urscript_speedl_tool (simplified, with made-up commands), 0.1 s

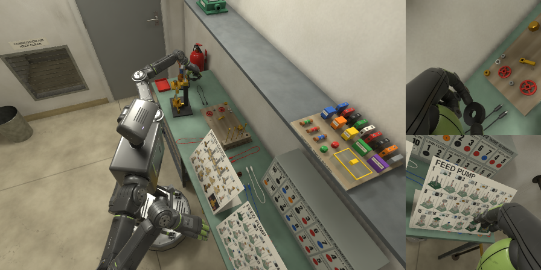R -6 908 217, 0 100 0, 100 0 -7, 96, tips 15 -12 123, 21 106 124, 4 106 125, -13 107 122, -28 104 102. L -23 994 1249, -1 100 0, -99 -1 -14, 16, tips 17 -25 107, 18 -67 108, 6 -45 65, -10 -42 58, -22 -41 53. Base. Camera 2114, 3 80 60, 100 -4 0

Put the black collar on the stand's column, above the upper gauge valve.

right: speedl(in_tool([0.000, 0.000, 0.000, 0.00, 0.00, 0.00]), a=5)
right: rq_move(0)
right: set_thumb([0.000, 0.000, 0.000])
right: set_index([0.000, 0.000, 0.000])
right: set_middle([0.000, 0.000, 0.000])
right: set_ring([0.000, 0.000, 0.000])
right: set_little([0.000, 0.000, 0.000])
left: speedl(in_tool([-0.095, 0.185, 0.000, -0.02, 0.01, 0.44]), a=5)
left: rq_move(253)
left: set_thumb([0.000, 0.000, 0.000])
left: set_index([0.000, 0.000, 0.000])
left: set_middle([0.000, 0.000, 0.000])
left: set_ring([0.000, 0.000, 0.000])
left: set_little([0.000, 0.000, 0.000])
set_base([0.000, 0.000, 0.00])
